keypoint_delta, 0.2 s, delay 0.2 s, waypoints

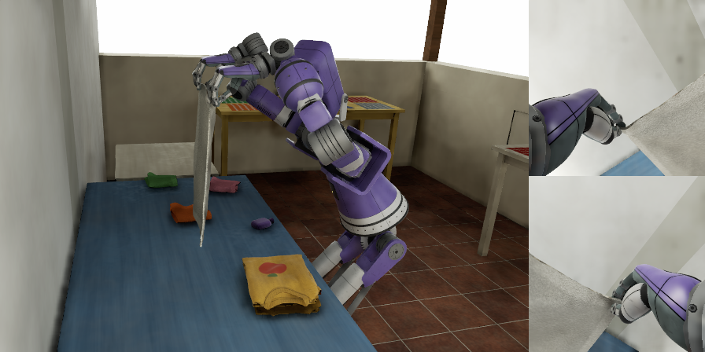R -191 238 1554, -40 91 -11, -88 -42 -24, 0, tips 15 44 122, 23 57 125, 5 54 124, -13 52 122. L -120 238 1304, -41 90 -12, 87 43 24, 0, tips 13 -48 121, 25 -54 126, 5 -53 124, -13 -49 122. Base. Camera 1560, 1 32 95, 100 -5 0

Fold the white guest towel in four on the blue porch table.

R499500500t503523489i497484493m500495497r500500500 L500500501t505481490i495515493m500505497r500499500 B500500500
